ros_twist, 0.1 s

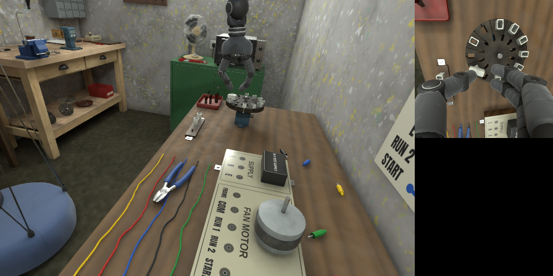R 1039 -411 169, 12 -6 -99, 76 -63 13, 26, tips 0 -25 176, 15 23 178, -15 24 177. Base. Camera 597 -1157 407, 36 79 -49, 93 -37 8

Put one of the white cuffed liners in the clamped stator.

twist: {linear: {x: -0.006, y: -0.017, z: 0.000}, angular: {x: 0.01, y: 0.04, z: 0.70}}
gripper: {position: 0.027}
thumb: {thumb_x: 0.000, thumb_y: 0.000, thumb_z: 0.000}
index: {index_x: 0.000, index_y: 0.000, index_z: 0.000}
middle: {middle_x: 0.000, middle_y: 0.011, middle_z: 0.008}
cmd_vel: {linear: {x: 0.000, y: 0.000}, angular: {z: 0.00}}
